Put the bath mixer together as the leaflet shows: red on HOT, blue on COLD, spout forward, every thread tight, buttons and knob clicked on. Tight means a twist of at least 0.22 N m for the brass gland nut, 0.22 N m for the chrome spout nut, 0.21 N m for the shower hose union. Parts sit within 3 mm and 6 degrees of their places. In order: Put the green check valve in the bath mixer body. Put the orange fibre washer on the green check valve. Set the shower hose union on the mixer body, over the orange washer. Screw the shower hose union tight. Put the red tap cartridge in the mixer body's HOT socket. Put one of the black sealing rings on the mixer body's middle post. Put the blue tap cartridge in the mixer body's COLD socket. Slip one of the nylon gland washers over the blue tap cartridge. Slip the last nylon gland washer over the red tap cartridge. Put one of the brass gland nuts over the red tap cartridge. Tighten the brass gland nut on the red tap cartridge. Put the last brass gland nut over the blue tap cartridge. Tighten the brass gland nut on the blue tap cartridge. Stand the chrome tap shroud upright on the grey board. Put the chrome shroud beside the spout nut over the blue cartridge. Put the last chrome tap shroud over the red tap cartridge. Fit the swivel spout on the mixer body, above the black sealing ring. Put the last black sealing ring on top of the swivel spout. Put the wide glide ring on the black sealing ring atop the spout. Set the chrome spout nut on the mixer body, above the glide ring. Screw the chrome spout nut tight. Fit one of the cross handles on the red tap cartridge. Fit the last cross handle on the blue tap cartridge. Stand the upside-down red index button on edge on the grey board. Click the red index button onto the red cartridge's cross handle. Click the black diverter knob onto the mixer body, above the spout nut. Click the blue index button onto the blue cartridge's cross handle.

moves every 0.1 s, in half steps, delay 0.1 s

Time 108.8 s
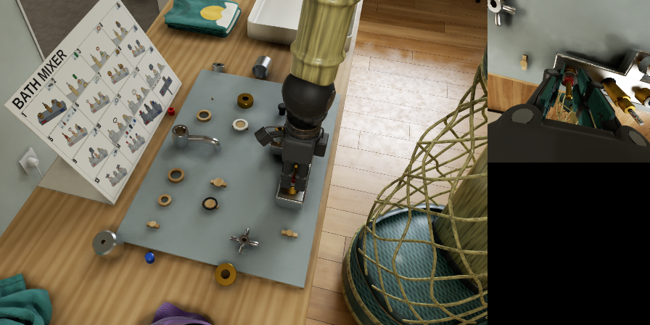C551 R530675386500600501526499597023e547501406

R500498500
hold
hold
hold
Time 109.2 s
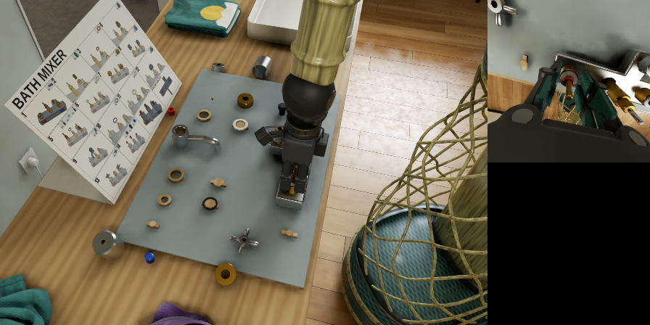C551 R530675386500600501526499597037e547500406

hold
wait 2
R500490500
R500480500
R502468499
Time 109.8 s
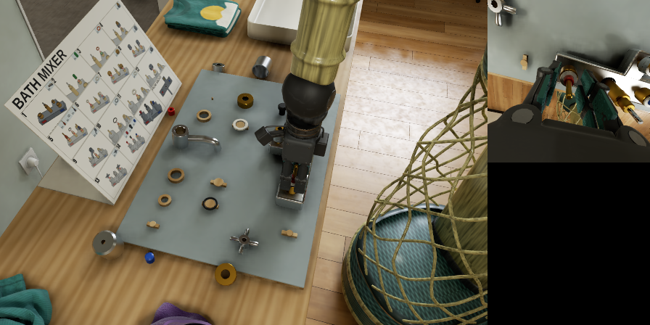C551 R530675386500600501526499597037e547500407

R503458501
R501448502
R498446497502500499521
R484452479505498497500
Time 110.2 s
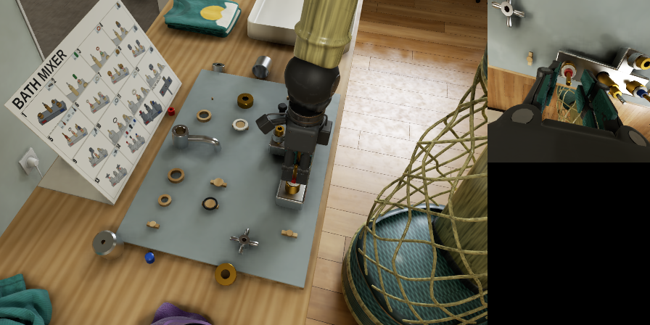C551 R530666386500600501526499597037e550492411

R471464457511496495500
R456494438516494495500
R447520424517494494500e481558455
R445536421517494494500e471574454
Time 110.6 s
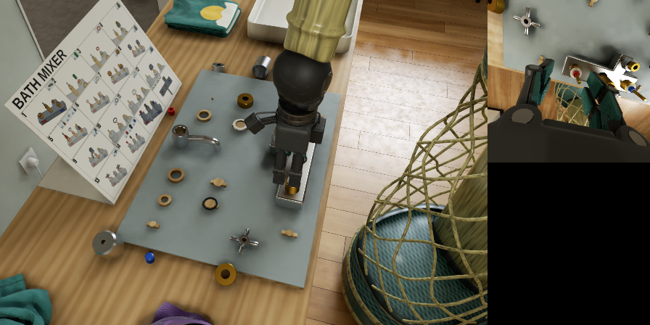C551 R524659378503600508523492597058e552491410

R444538422516494495500e457586470
R447538424514494496500e444594490
R445540424514494496500e441604497
R445542424515494498500e450612492
